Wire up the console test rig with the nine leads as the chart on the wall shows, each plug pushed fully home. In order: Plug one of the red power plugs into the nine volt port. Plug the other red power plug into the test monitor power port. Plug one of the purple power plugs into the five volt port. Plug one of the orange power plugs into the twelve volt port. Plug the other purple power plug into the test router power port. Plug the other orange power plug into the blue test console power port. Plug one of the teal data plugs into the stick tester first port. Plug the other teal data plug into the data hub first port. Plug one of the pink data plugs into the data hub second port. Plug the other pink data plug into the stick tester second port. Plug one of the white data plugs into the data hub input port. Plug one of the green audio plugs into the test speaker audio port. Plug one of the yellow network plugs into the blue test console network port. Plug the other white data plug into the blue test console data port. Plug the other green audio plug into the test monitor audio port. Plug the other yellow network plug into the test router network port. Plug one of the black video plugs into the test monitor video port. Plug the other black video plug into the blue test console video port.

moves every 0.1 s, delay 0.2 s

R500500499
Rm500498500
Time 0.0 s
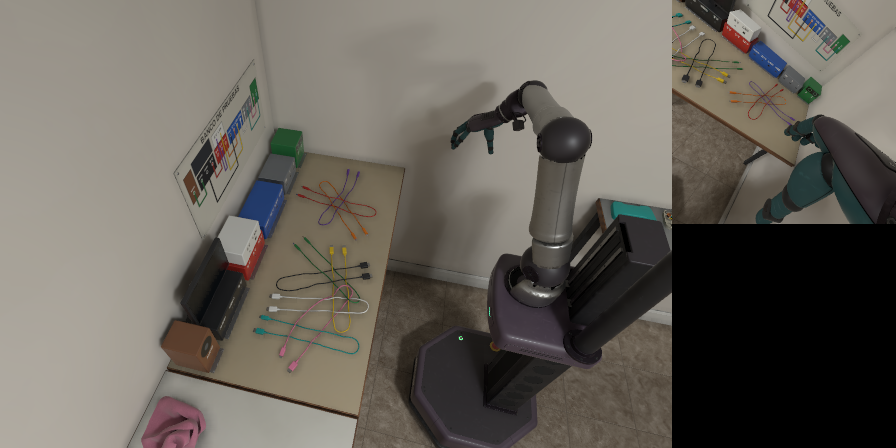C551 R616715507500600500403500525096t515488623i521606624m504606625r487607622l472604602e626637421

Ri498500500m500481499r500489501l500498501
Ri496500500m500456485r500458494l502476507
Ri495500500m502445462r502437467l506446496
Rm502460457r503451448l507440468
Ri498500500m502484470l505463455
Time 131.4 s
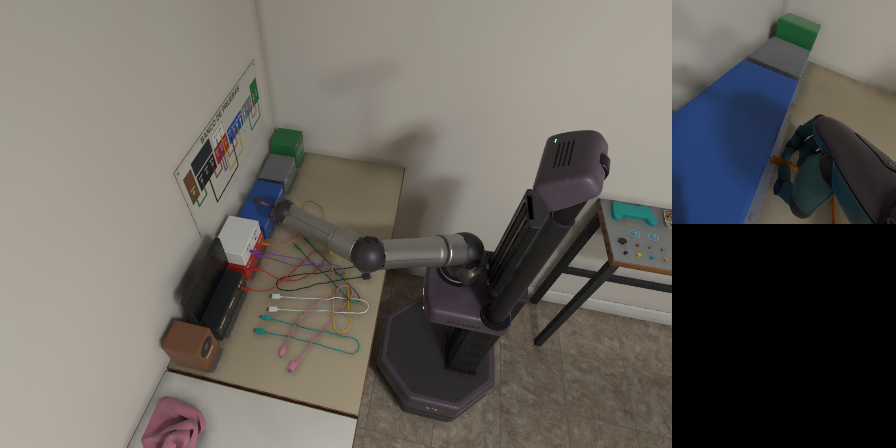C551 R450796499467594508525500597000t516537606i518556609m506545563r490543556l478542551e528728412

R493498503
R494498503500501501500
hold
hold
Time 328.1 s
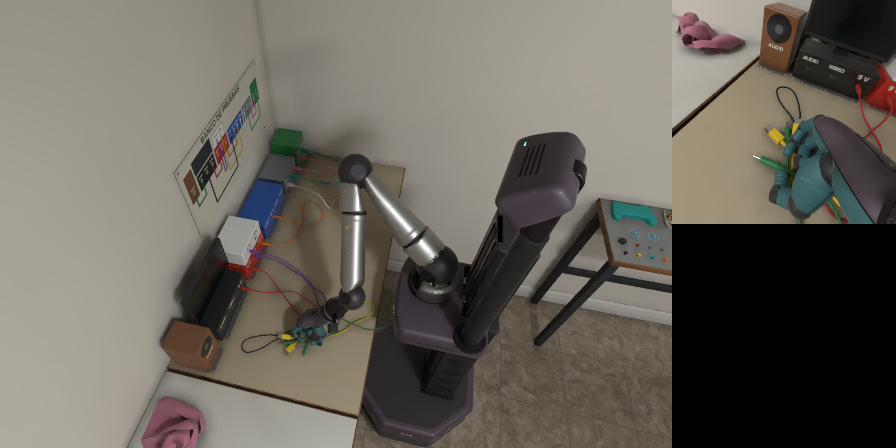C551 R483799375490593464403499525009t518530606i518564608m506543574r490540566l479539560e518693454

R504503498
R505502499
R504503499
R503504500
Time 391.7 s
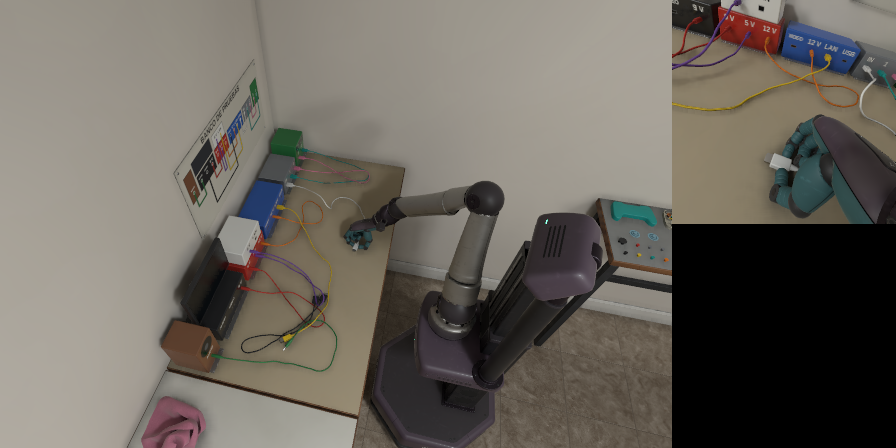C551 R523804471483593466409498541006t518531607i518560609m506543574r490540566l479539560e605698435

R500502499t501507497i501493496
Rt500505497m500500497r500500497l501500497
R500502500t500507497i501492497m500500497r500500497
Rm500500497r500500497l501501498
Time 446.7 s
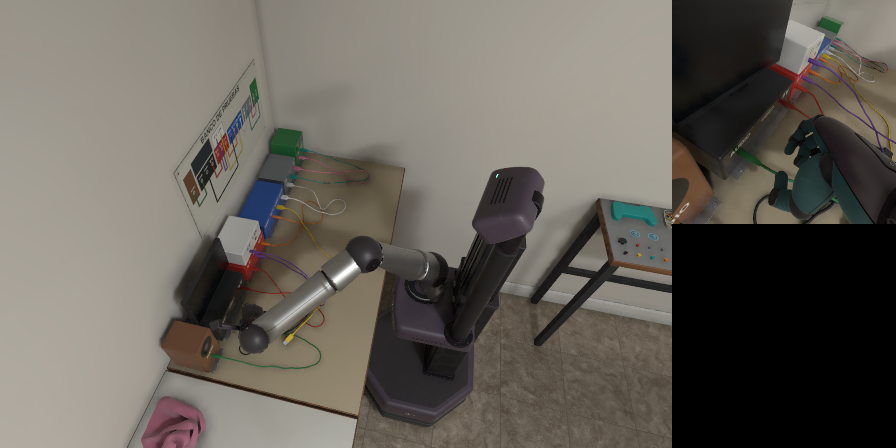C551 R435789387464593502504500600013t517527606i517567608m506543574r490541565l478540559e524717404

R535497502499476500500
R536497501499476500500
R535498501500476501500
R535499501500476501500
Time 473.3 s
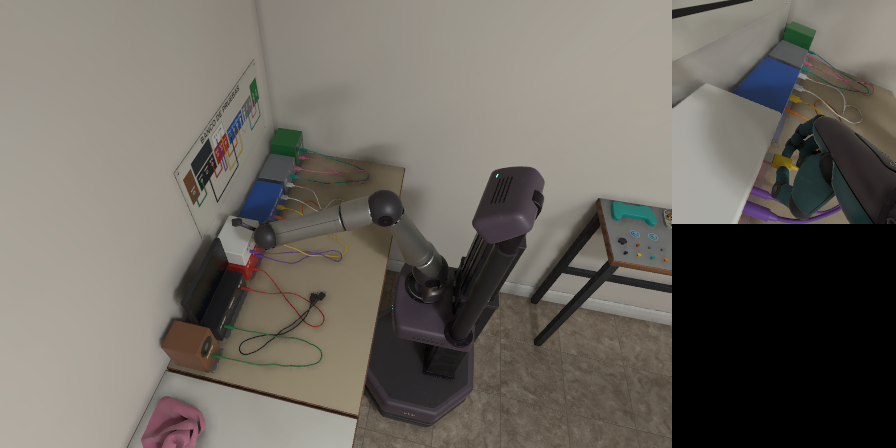C551 R442780461467594506526502597003t517534606i518559609m507544564r490542557l479542552e538702431

R495499502500502500500
R494499502500502500500
R493500502499502500500
R493500502499503500500
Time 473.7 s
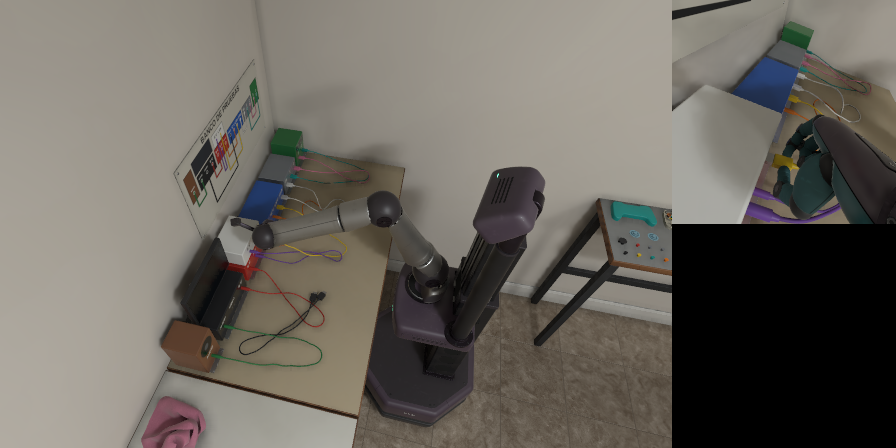C551 R442779461467594507528502596003t516535606i518560609m507545563r490543556l478542551e537702431

R492499502
R492499503500503500500t508528479i508468472
R492499503
R492499503500502501500
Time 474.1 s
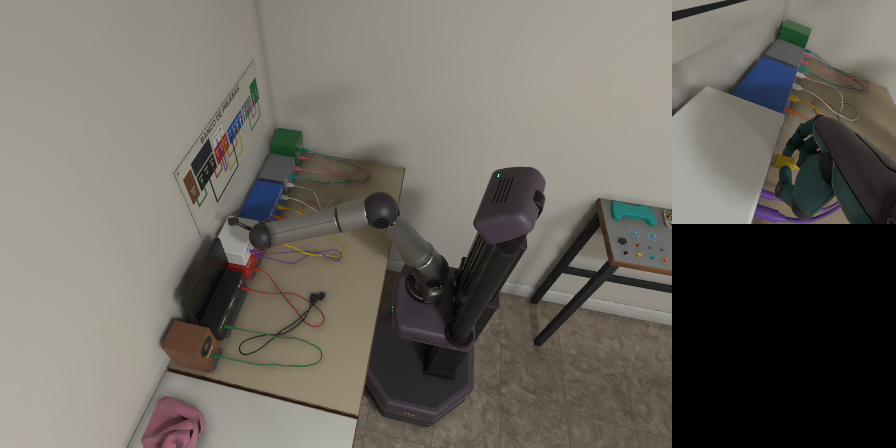C551 R440780461468594508530503595002t514536606i518561609m507545563r490543556l478542551e535704430

R492499503500502501500
R493499503
hold
hold
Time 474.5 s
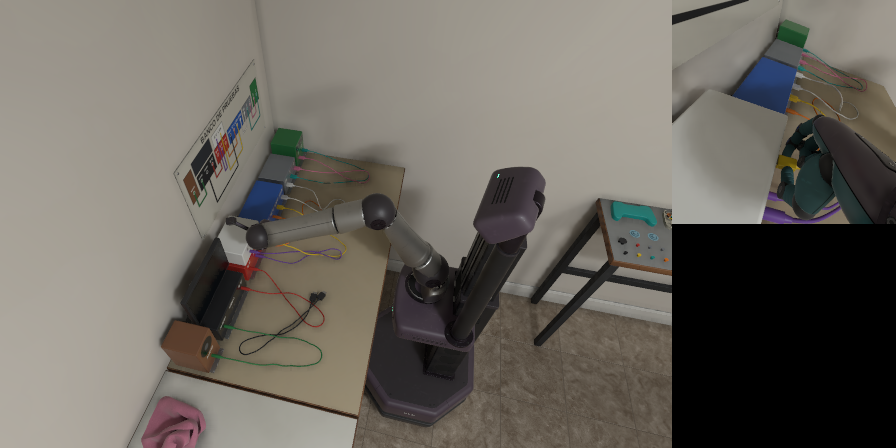C551 R439779461468594509533502594002t512536606i518561609m507545563r490543556l478542551e533705430

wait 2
Rt512527479
R496499502501500500500
R495498502504500499500
R495498502505500499500
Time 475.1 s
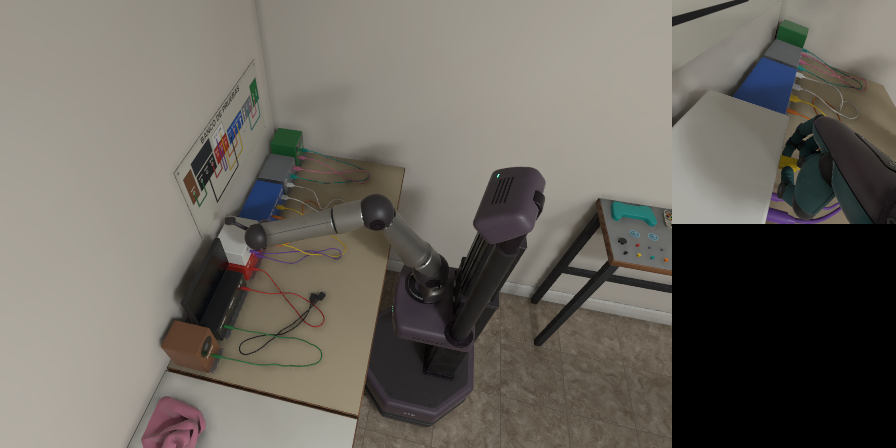C551 R438780461468594509533502594002t511536605i518560609m507545563r490543556l478542551e533705430

R495498502
R496498502
R495498503
hold
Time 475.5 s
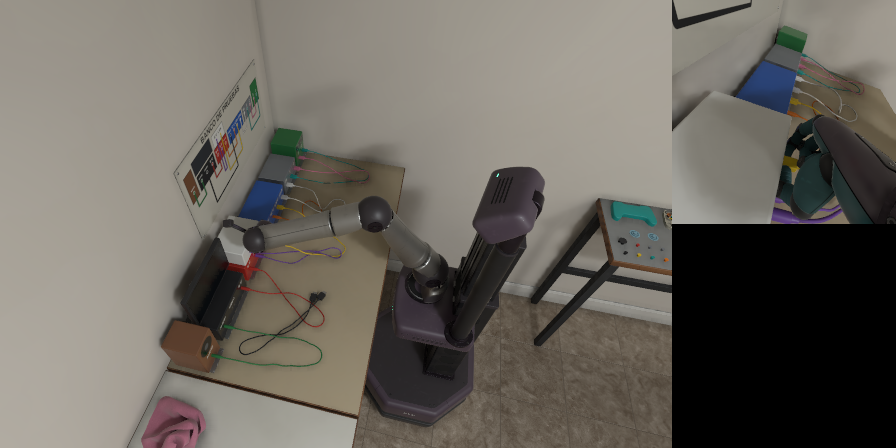C551 R438780461469594513533498594002t515536606i518560609m507545563r490543556l478542551e531706429

hold
hold
R499499502494495502500
R502499501489491503500t508522486i506474481
R503499501489491503500t503508496i502490495
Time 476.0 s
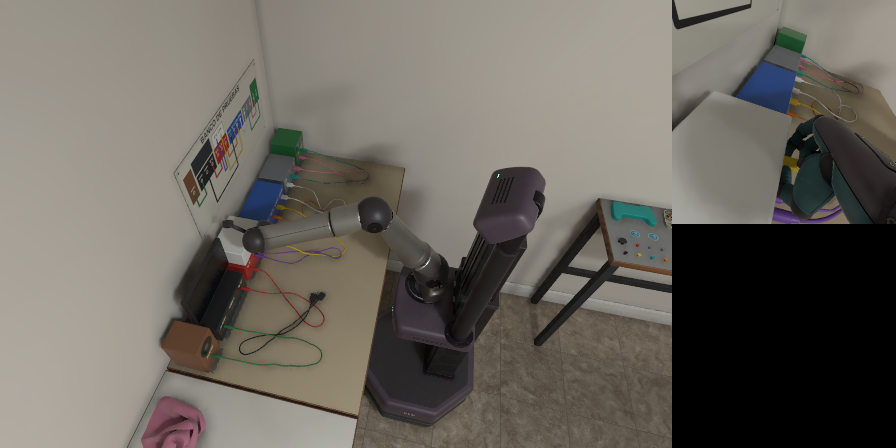C551 R438780461469594513534498594002t515536606i518560609m507545563r490543556l478542551e531706429

Rt499499500i500501500
Rt499497499i500504500
Rt499495500i499506500
Rt501495501i499505499m500499505r500498503l500498504
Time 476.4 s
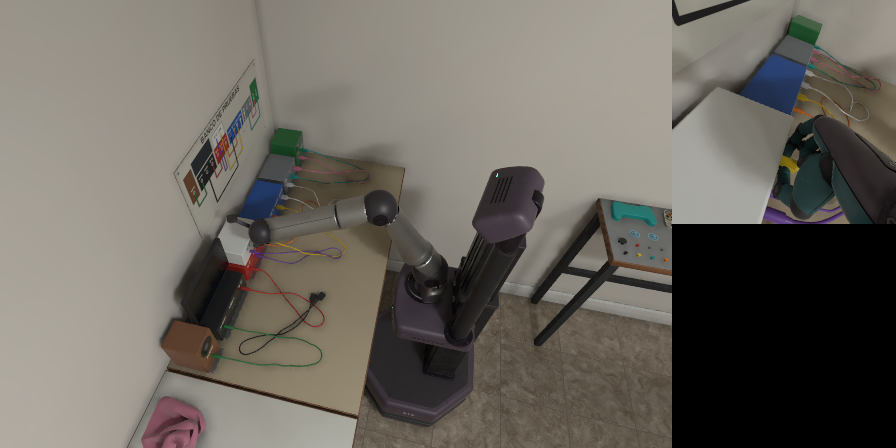C551 R438780461466594502526508596004t515534606i519561609m507545563r490543556l478542551e535703432

Rt502497500i499502499m500500506r500497504l500499503
Rm500500506r500498506l501498506
R503498500i500499500m500499505l501499504
R510490498499501500500t501500500m500499504l500500503
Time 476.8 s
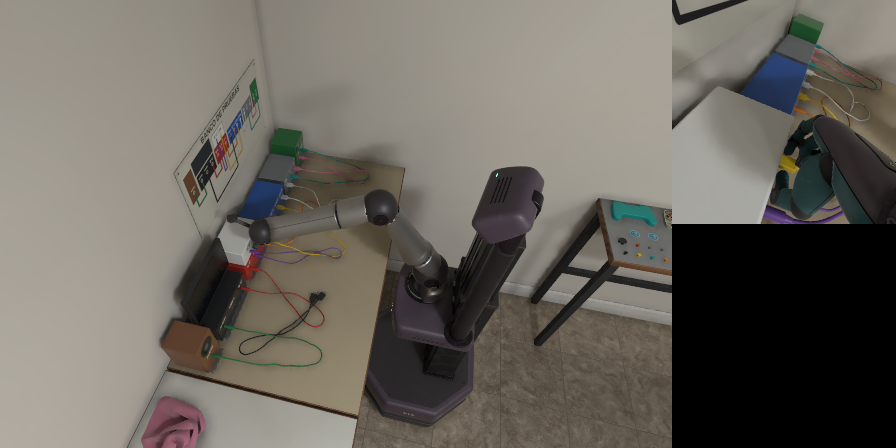C551 R438780461466594501525508596012t516529606i517566608m507545568r490540560l478540554e536703433

R519482496499503500500m499499503r500500502l500500502
R527480494500510500500m499500502r500500502
R531485493501517500500t500495500i500504499r500500502
R531493492501522500500m500500501r500500502l501500501
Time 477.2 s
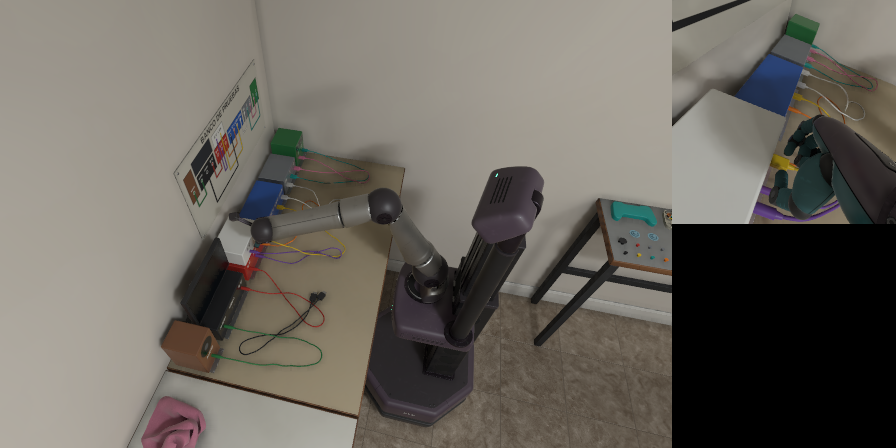C551 R441776460466594501527509596011t517529606i517565608m506544573r490540564l478539558e538702433

R531498490501524500500
R530501487501524500500
R529503485502525499500
R527504482501525499500
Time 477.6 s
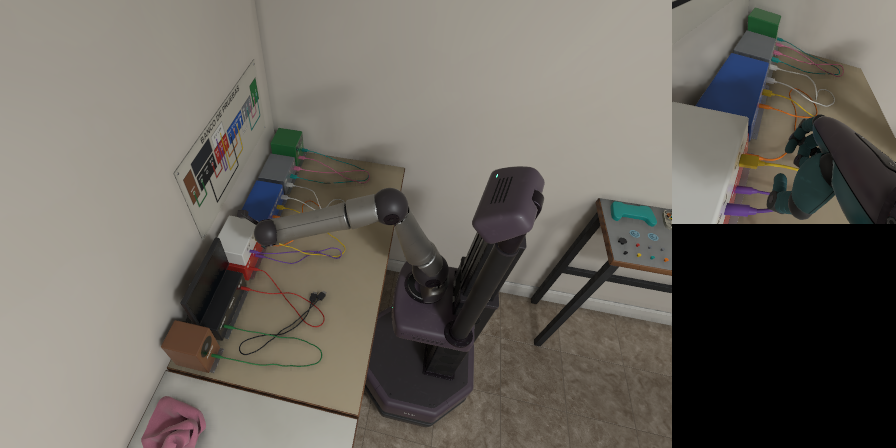C551 R451774457467594510548508587017t517524606i517569607m506544574r490540566l479539560e542700430

R525506480501525499500
R523507478501525499500
R522508477501525499500e489507487
R521508476501525499500
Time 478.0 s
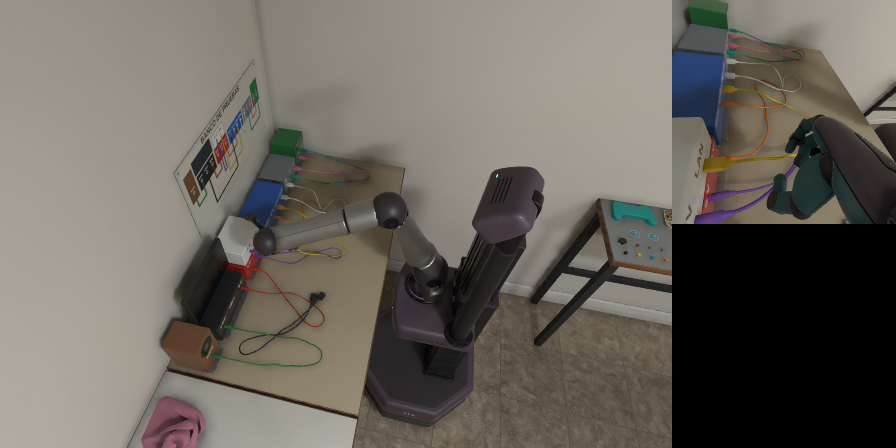C551 R459775452471594520571507571017t517524606i517569607m506544574r490540566l479539560e541700428

R520508476501525499500
R519508475501525499500
R518509475501525499500
R518509475501525499500
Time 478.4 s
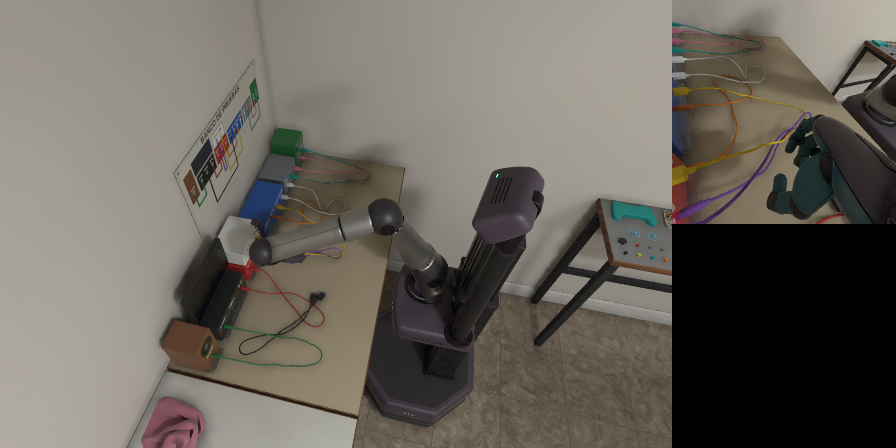C551 R466778445479594528587505548017t517524606i517569607m506544574r490540566l479539560e538702424

R518509475500525499500
R518509475500525499500e489507506
R519510475500525499500e488507522
R519510476500525499500e486508537
